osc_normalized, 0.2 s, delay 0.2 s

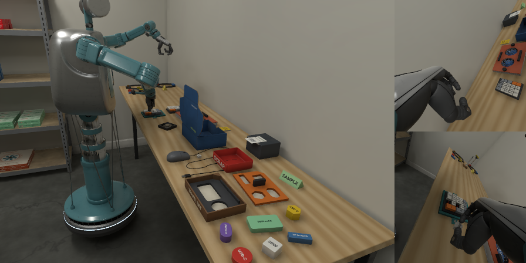R 359 -21 864, 2 3 -100, 37 93 3, 6, tips 18 32 107, 18 61 108, 7 44 63. L 521 298 1163, 3 -1 -100, -94 35 -3, 12, tips 18 -28 106, 17 -66 108, 7 -43 74. Base. Camera 150 -1572 1358, 29 88 -38, 95 -30 3

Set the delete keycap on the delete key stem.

[-0.033, 0.212, -0.062, -0.001, 0.000, 0.221, 1.00, 0.000, 0.000, 0.000, 0.000, 0.000, 0.000, 0.000, 0.000, 0.000, 0.000, 0.000, 0.000, 0.000, 0.000, 0.000, 0.75, 0.000, 0.000, 0.000, 0.000, 0.000, 0.000, 0.000, 0.000, 0.000, 0.000, 0.000, 0.000]
